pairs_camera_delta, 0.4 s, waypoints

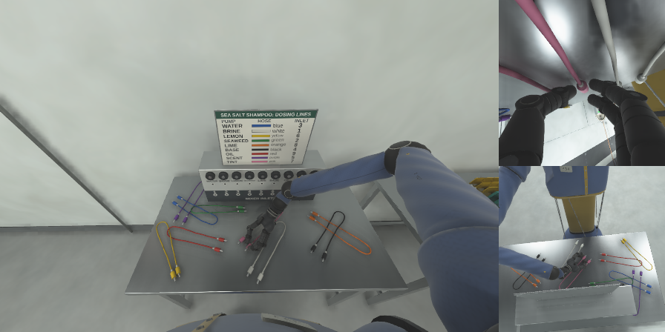R 5 398 853, -58 81 2, 50 38 -78, 20, tips 0 -21 176, 15 22 178, -15 22 178. Base. Camera 1748, 0 -73 -68

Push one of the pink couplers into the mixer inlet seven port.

position x=+1 y=+3 z=+2 rotation rx=+0.1 ry=+0.2 rz=-0.1 grip=-9 thumb thumb_x=+0 thumb_y=+4 thumb_z=+1 index index_x=+0 index_y=-4 index_z=+0 middle middle_x=+0 middle_y=-7 middle_z=+0 | base forward=+0 left=+0 turn_left=+0.0
